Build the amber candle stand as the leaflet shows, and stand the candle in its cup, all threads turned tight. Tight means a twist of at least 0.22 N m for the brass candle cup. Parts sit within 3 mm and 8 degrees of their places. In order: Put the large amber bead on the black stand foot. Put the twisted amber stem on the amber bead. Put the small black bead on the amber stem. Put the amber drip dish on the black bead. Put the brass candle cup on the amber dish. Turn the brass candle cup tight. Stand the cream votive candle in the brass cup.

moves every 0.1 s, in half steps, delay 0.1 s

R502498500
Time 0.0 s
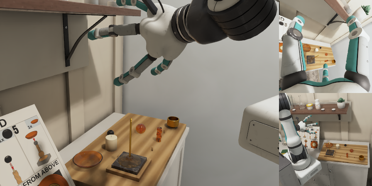C518 R496514380440529574580521557158t500410647i585472647m553573647r447573647l415472647e598419353

R503502507496504501500t500504500i496501500m498497500r502497500l504501500
R503508515489510504500t500507500i493502500m496494500r504494500l507502500
R503516523482516508500t500510500i491503500m494492500r506492500l509503500
R503520530477522511500t500510500i491503500m494492500r506492500l509503500
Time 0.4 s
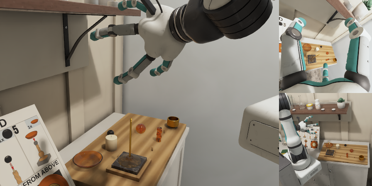C518 R496516382443532575582525552152t500416647i580474647m549568647r451568647l420474647e598419353

R504522534474526512500t500508500i490503500m494492500r506492500l510503500
R504524534474528512500t500506500i490503500m494492500r506492500l510503500
R504524534474528512500t500505500i490504500m494491500r506491500l510504500
R505524532474526514500t500506500i490504500m494491500r506491500l510504500
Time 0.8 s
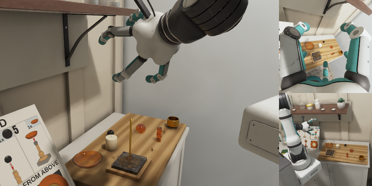C518 R497521388454542579587541529128t500427647i567478647m542558647r458558647l433478647e594420353

R504524534476528515500t500507500i490504500m494491500r506491500l510504500
R504522534476528515500t500508500i489503500m493491500r507491500l511503500
R505524532478528515500t500508500i489503500m493491500r507491500l511503500
R505524532478528515500t500508500i489503500m493491500r507491500l511503500
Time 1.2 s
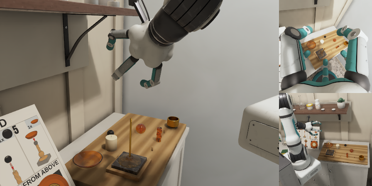C518 R497527396465552578585553503104t500435647i555482647m534547647r466547647l445482647e590420354

R505524532478530515500t500508500i489504500m493491500r507491500l511504500
R505522532480530516500t500508500i489504500m493491500r507491500l511504500
R505524532480530516500t500509500i495502500m497495500r503495500l505502500
R505524532480530516500t500510500i496501500m497496500r503496500l504501500
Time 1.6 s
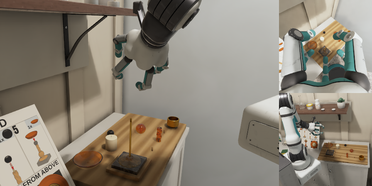C518 R498533402476560576576561476080t500446647i542486647m526536647r474536647l458486647e585421355

R505526532481530518500t500511500
R504524534481530518500t500503499i494502499m497495499r503495499l506502499
R504524534482530516500t500506498i489504497m494491497r507491497l511504497
R504524534482530516500t500501500i500500499m500500499r500500499l500500499
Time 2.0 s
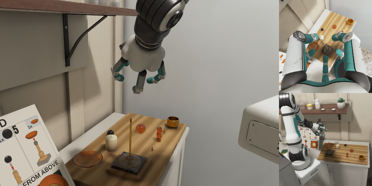C518 R499538409484569571559564451067t500455647i538488647m523532647r477532647l462488647e580422357

R507526532484532517500t500502501i504499501m502503501r498503501l496499501
R506526534484532517500
R506526534484532517500t500501500
R504526534485532519500r499501500
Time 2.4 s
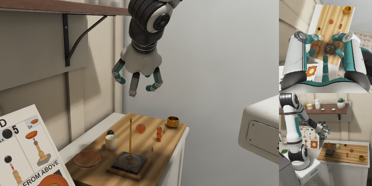C518 R500545416492576564537562431066t500458647i539488647m524533647r476533647l461488647e575424361

R506526534485532519500
R506526534486532517500
R506528536486532517500
R506528536486532517500
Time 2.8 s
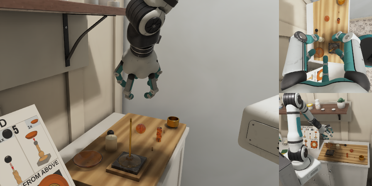C518 R500552425497583556507556418067t500458647i539488647m524533647r476533647l461487647e570427367

R508528537486532517500
R506526536488532518500
R506528536487532520500
R508530537487532520500
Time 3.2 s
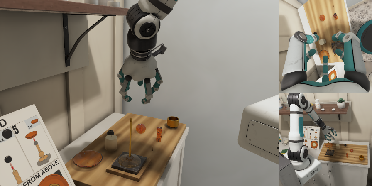C518 R501559432498588548480547414067t500458647i539488647m524533647r476533647l461487647e566429373

R510530537488532518500
R507530539488532518500
R507530539487532520500
R507532541487532520500
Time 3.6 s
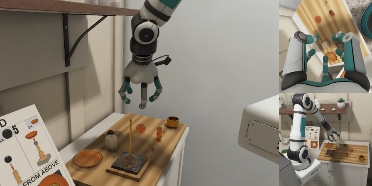C518 R502566441496592540454534418067t500458647i539488647m524533647r476533647l461487647e563433380

R509532541489532520500
R509532541489532520500
R509534539489532520500
R506534543489532520500
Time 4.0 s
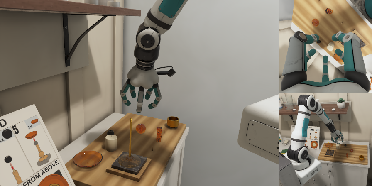C518 R503573448493594534434521428067t500458647i539488647m524533647r476533647l461487647e562436386

R508534543491532520500
R508536545491532520500
R508538545491532522500
R507538547493532523500
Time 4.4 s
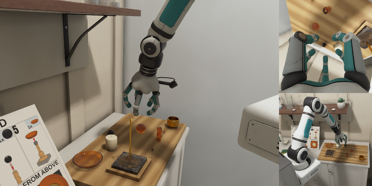C518 R504581458486595529416504445067t500458647i539488647m524533647r476533647l461487647e560441395

R509540547496530524500
R509542549496530524500
R508540545499528522500
R508532537500522518500
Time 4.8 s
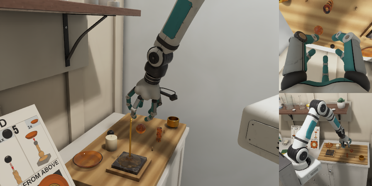C518 R505590468477593529407487466067t500458647i539487647m524533647r476533647l461487647e559448404

R507520522502514511500
R506506510501506504500
hold
hold
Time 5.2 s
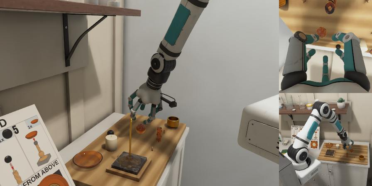C518 R505594472473591532405481475067t500458647i539488647m524533647r476533647l461487647e559453408

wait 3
R502498499
hold
R502496499
hold
R502498499
R504502501t500502500i497501500m498498500r501498500l503501500
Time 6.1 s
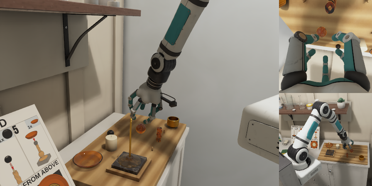C518 R505594472473591532405481474067t500458647i539488647m524533647r476533647l461487647e559452408

R505510503t500505500i494502500m497495500r503496500l506502500
R506520510500502500500t500505500m497495500r503496500
R507536516t500505500i495501500m497496500r503496500l505501500
R508548520500504500500t500502499i497501499m498498499r502498499l503501499
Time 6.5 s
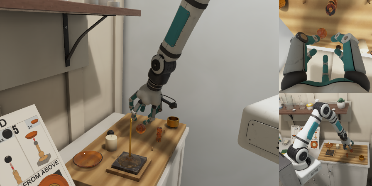C518 R506596473474591532405481475059t500463647i535489647m522529647r478530647l465489647e559454410

R509554523t500506498i491503497m494492497r506493497l509503497
R507552524501504502500t500503500i497501500m498498500r502498500l503501500
R506544520t500500501i499500500m499499500r500499500l501500500
R503534513500502500500t500503499i495502498m497496498r503496499l505502498
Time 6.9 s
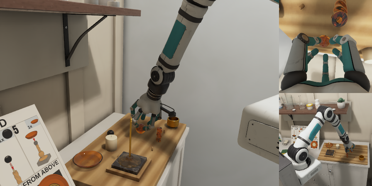C518 R506607478474591533404481477046t500468645i528491645m517524645r482525645l472491645e556463416

R500524510t500502501i498500501m499499501r500499501l502500501
R498518508t500504500i498501501m499498501r501498501l502501501
R501510504t500503501i498500502m499499502r501498502l499499502
Rt500505500i496501500m501501500r502497500l498500500
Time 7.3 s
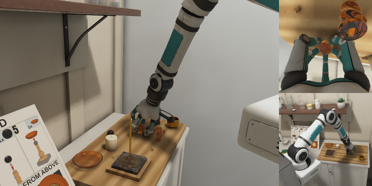C518 R506614481475591533404481478043t500470646i527491646m517523646r482524646l472491646e555469418

Rt500504500i501500500r501500500
Rt500501500i498501499m498498499r502498499l502501499
Rt500505498i491503496m494491497r507491496l510503497
Rt500510495i484505492m490486493r510485492l516505493
R502494499t500513494i481506491m488484491r512482490l518506492
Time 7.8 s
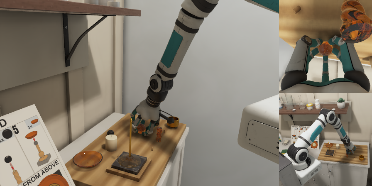C518 R506614481475591533404481478039t500473647i525492646m516522646r483523647l473491646e555470419

R503478497t500512494
R500460492r511484491
R496446472500496500500m489486492
R493440449500492500500
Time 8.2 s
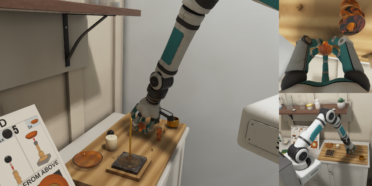C518 R506610480474591533404481478037t500474646i524492646m516521646r484522646l474491646e555466417

R490436430500490500500
R486436419500488500500
R485436414500486500500
R485436414500486500500
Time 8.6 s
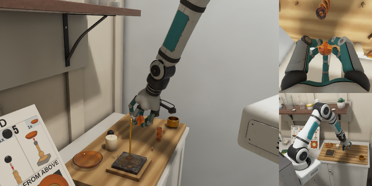C518 R504597467472591531406481471037t500474646i524492646m516521646r484522646l474491646e557453407

R485434414500486500500
R487434415500486500500
R488434413498486500500
R490438411498484500500
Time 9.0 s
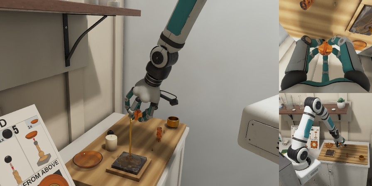C518 R500582447469591528410481460037t500474646i524492646m516521646r484522646l474491646e562438391

R491442409500482500500
R491448407500482500500
R492456414498484500500
R495468427498486500500
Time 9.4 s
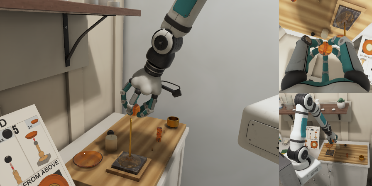C518 R498571430466591525415481451037t500474646i524492646m516521646r484522646l474491646e568431381

R497486450500490502500i483505491l517507491
R499500471500494502500
R501504488
hold
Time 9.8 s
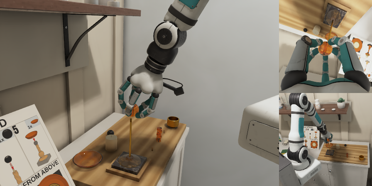C518 R497568418464591522419481444037t500474646i524492646m516521646r484522646l474491646e571428375

hold
hold
R500498498
R499502498
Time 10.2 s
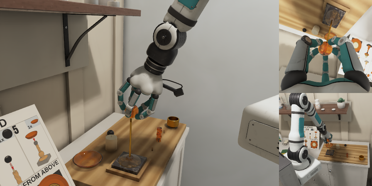C518 R497568418464591522419481444037t500474646i524492646m516521646r484522646l474491646e571428375

R500506500
R502508500
R504508501
R504508499
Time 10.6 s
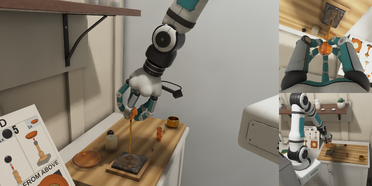C518 R496570418464591522419481444037t500474646i524492646m516521646r484522646l474491646e569429376

R502508499
hold
hold
Ri483506492m488486491r510483491l517507492
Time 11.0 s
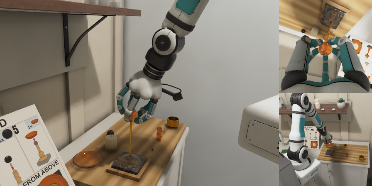C518 R497572418464591521419481444037t500474646i524492646m516521646r484522646l474491646e568429376

hold
R502506500
R502522499501500502500
R504542499
R504558499503500505500
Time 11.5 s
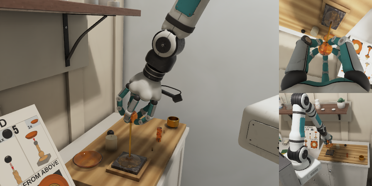C518 R497575418463590522419480444037t500474646i524492646m516521646r483522646l474491646e564432378

R504566501505500505500
R504566499503500505500
R502566499503500505500
R504568499
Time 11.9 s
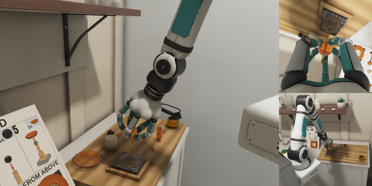C518 R497589418460589524420479444037t500474646i524492646m516521646r483522647l474491646e554441384

R504560499
R504548499
R502534499
R502524499i484504493m489486492r510484492
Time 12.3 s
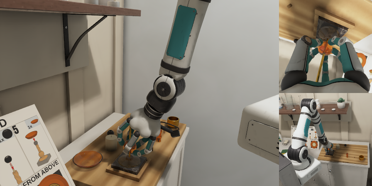C518 R497601418460588524420479444037t500474646i524492646m515521646r483522647l474491646e548448388

R502512499t500506498i492502497m495493497r505492497l508504497
R502504500t500499500i500500501m500499500r501500500l501500500
R502500500i501500500m501500500r500500499l500500499
Rm500501500l500500499
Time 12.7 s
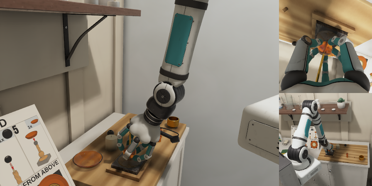C518 R497604418460588524420479444040t500473646i525492647m516522647r482523648l472491647e545450389

Rt500499499i501500499m500501499r500500499l500500499
Rm501501500r499501500l499500500
Rt500494500i506498500m503504500r497504500l495499500
Ri508497500m504505500r497504500l494498500
Ri506498500m503504500r499503500l496499500
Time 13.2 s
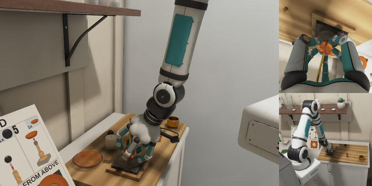C518 R497604418459588524420479444047t500469646i529491646m518525647r480526647l469490646e545451389

Rl499500500
hold
hold
R512486495
R522476487t500501500m499499500r501498499l501500500
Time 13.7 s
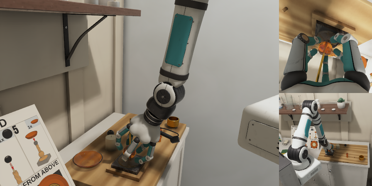C518 R497604418459588524420479444053t500466646i533489646m520528647r480528647l467489646e545451389

R532476477496504501500t500504500i496501500m497496500r503495499l504501500
R537484472493510503500r503496500
R542494471491516504500t500504500m497496500r503497500l504501500
R543502475491520504500t500504500i496501500m497496500r503497500l504501500
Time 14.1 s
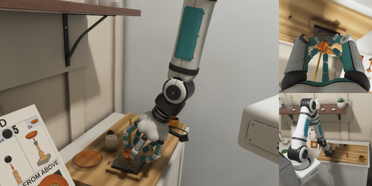C518 R503600413460588524418476448045t500470646i530490646m518525647r482524646l470490646e549446387

R540502495490524506500t500504500r502497500l504501500
R537498517490530506500i496501500
R529494534491530504500t500501500i498501499m498497499r501498499l502501499
R519492540493526504500t500504498i493503497m495493497r504493497l507503497
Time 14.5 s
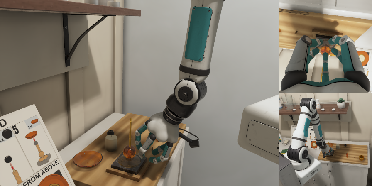C518 R511600413461589525411470467037t500474646i526491646m515521647r485522646l474491646e551445388

R513490542493526504500t500500501i499501500m500500501r500500501l501501500
R513490542493528504500t500501500i499500500m499499500r501499500l502501500
R515490549493532504500t500504499i495501499m497496498r503496498l505501499
R517490557492534506500t500499500i501499501m502502500r499502500l498499501
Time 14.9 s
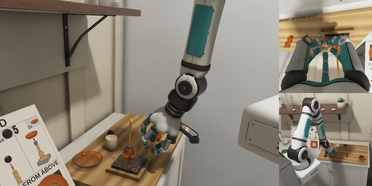C518 R514599424464589528407465491029t500476646i523492645m513518646r487518645l478493645e555444393

R518492564492536506500r498503501
R519490568492536506500
R522490573492536506500i502500501
R523490575494536509500
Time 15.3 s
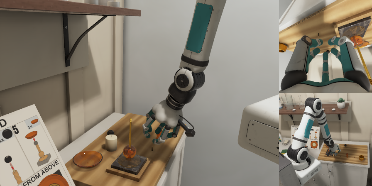C518 R517597437467589531409461515035t500474646i524492646m515520646r485521646l476492646e559444397

R523492575494536509500
R522490573494534507500
R520490571494534507500
R520492564494532507500
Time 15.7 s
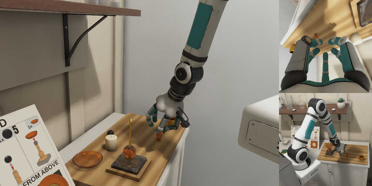C518 R522596453471589535419458539036t500474646i525492646m515521646r485521646l475492646e563444402

R517494551494524507500
R513494534497518505500
R507496516
R503498505
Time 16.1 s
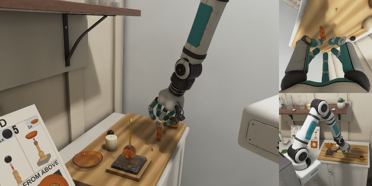C518 R524595463473589537428456554036t500474646i525492646m515521646r485521646l475492646e566446406

hold
hold
R502512499
R502526499
R502534500
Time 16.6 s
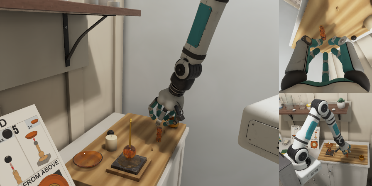C518 R524597463473589537428456554036t500474646i525492646m515521646r485521646l475492646e565448408

R502532500
R504532499
R504530499t500501500i499500500m500500501r500499500l501500500
R502530499t500504500i495501500m498497500r502497500l504501500
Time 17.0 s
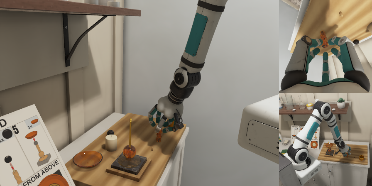C518 R524603463473589537428456554036t500474646i525492646m515521646r485521646l475492646e563452411

R502526499m497497500
R502514499t500504500i495502500m497496500r503497500l504502500
Rt500504500i495502500m497496500r503497500l504502500
Rt500504500i495502500m497496500r503497500l504502500
